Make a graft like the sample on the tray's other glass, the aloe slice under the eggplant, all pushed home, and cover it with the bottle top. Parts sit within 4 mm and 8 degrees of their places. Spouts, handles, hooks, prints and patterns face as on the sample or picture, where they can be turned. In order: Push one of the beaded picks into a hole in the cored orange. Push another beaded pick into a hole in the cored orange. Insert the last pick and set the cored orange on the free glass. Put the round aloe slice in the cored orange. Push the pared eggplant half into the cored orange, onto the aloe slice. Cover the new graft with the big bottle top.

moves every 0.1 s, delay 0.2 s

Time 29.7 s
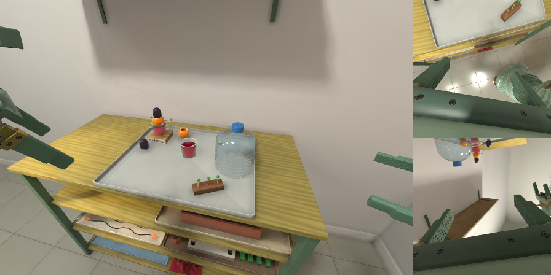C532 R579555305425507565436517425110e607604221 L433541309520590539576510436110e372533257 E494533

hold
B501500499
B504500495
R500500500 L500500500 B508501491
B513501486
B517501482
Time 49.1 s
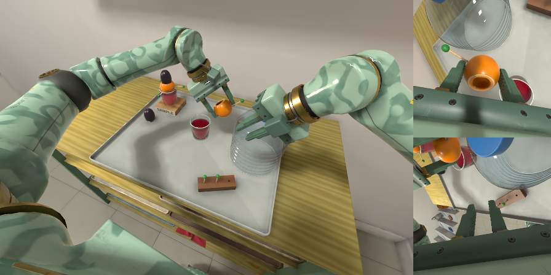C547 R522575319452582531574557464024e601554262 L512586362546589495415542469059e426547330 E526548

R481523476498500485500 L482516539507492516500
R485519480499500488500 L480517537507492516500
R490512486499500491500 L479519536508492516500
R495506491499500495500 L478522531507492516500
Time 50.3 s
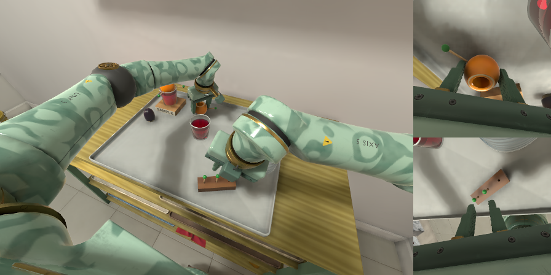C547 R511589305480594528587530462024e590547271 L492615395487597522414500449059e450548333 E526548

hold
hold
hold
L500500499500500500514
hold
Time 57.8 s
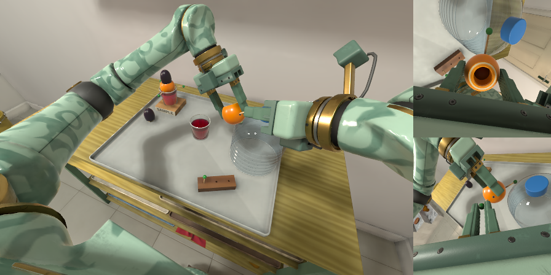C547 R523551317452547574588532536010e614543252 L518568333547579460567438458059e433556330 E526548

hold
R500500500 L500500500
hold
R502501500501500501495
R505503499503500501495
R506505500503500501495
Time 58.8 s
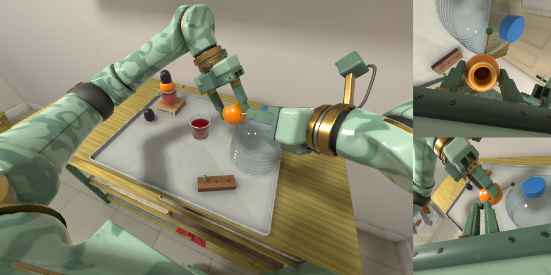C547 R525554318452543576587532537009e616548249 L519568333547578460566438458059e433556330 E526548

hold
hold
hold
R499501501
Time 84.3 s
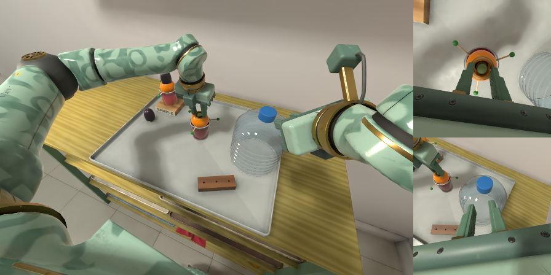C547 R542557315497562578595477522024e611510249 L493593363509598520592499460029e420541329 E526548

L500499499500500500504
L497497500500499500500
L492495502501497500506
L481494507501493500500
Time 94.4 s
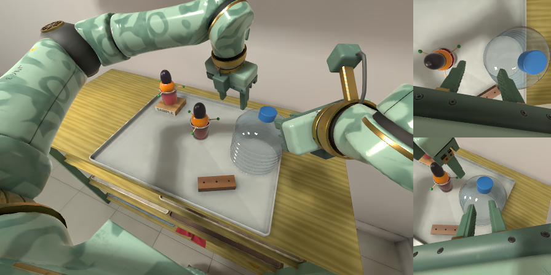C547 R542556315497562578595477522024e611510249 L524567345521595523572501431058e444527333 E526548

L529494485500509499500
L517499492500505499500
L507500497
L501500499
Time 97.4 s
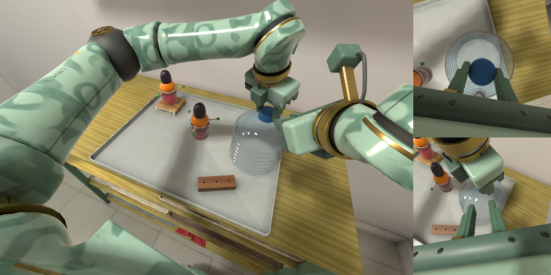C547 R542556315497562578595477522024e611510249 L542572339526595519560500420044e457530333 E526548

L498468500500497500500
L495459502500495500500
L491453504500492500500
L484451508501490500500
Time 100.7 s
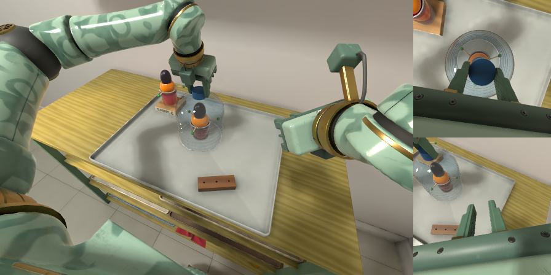C547 R542556315497562578595477522024e611510249 L494572363512595530592501461044e419529328 E526548

L499503500
L499501500500500500500
hold
L500499499
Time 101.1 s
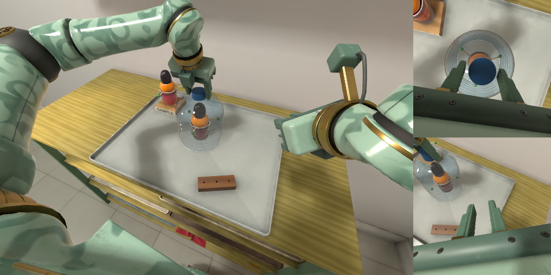C547 R542556315497562578595477522024e611510249 L494573363512594531592500461057e418530328 E526548

L500495499
L500491498
L500485496
L499479494
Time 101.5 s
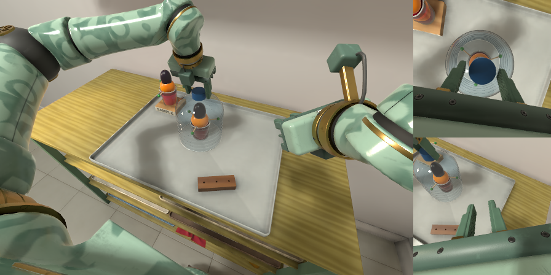C547 R542556315497562578595477522024e611510249 L494570363512594531592500461057e418529328 E526548

L496475490
L494473486
L492474481
L491477478500500501500
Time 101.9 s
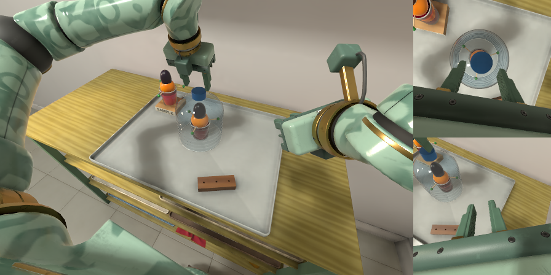C547 R542556315497562578595477522024e611510249 L492559358513594531592500461057e417524327 E526548

L492483482
L495490489
L497495495
hold
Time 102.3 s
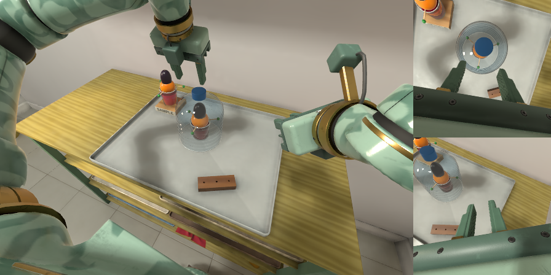C547 R542556315497562578595477522024e611510249 L489553352512594531592501461057e414520325 E526548

hold
hold
hold
hold
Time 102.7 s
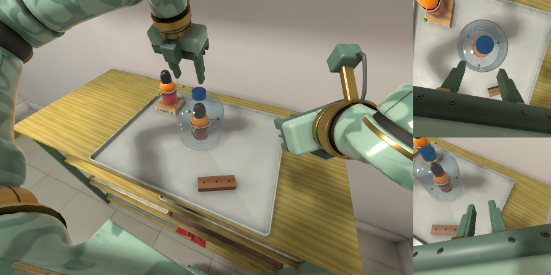C547 R542556315497562578595477522024e611510249 L489553351512594531592501461057e414520325 E526548

hold
hold
hold
hold
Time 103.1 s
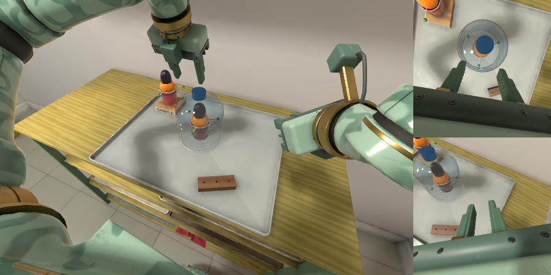C547 R542556315497562578595477522024e611510249 L489553351512594531592501461057e414520325 E526548

hold
hold
hold
hold
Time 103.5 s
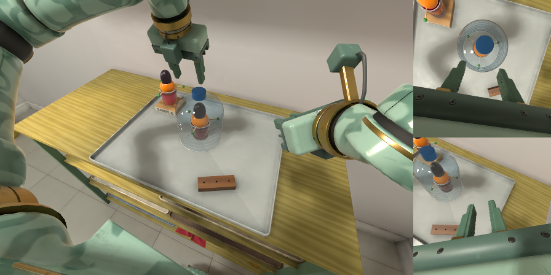C547 R542556315497562578595477522024e611510249 L489553351512594531592501461057e414520325 E526548

done
